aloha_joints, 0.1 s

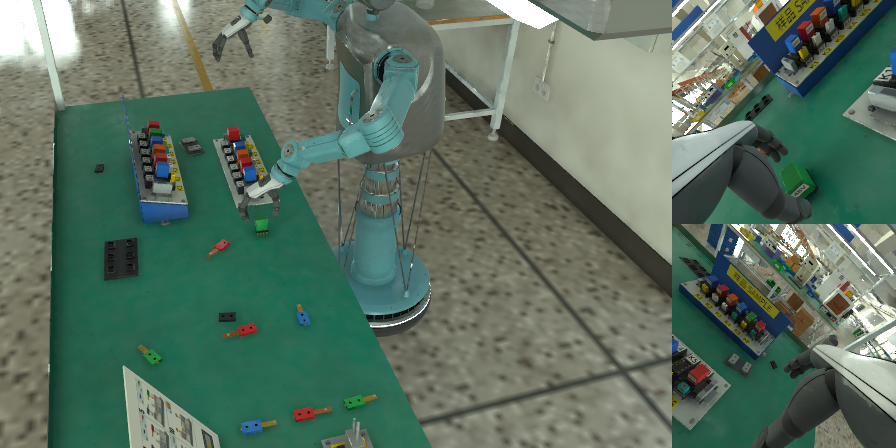R joints 62 74 -36 131 67 -87 49, 442 -320 1076, 0 0 -100, 100 0 0, 96, tips 15 -11 123, 21 104 124, 4 105 125. L joints 96 63 -121 111 35 -42 76, 496 307 851, 0 0 -100, -100 5 0, 66, tips 15 -7 124, 21 -88 126, 4 -88 125. Torso joints 308. Base. Camera 805 1888 1993, -26 -76 -59, -95 30 3
[1.684, 1.102, -2.120, 1.945, 0.605, -0.740, 1.329, 0.69, 0.015, -0.007, 0.124, 0.021, -0.088, 0.126, 0.004, -0.088, 0.125, 1.084, 1.290, -0.628, 2.279, 1.171, -1.525, 0.848, 1.00, 0.015, -0.011, 0.123, 0.021, 0.104, 0.124, 0.004, 0.105, 0.125, 0.308, 0.000, 0.000, 0.000]

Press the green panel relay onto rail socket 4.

[1.636, 1.086, -2.110, 1.917, 0.556, -0.722, 1.363, 0.62, 0.015, -0.010, 0.124, 0.021, -0.084, 0.126, 0.004, -0.084, 0.125, 1.083, 1.290, -0.628, 2.280, 1.172, -1.524, 0.848, 1.00, 0.015, -0.012, 0.123, 0.021, 0.104, 0.124, 0.004, 0.106, 0.125, 0.308, 0.000, 0.000, 0.000]
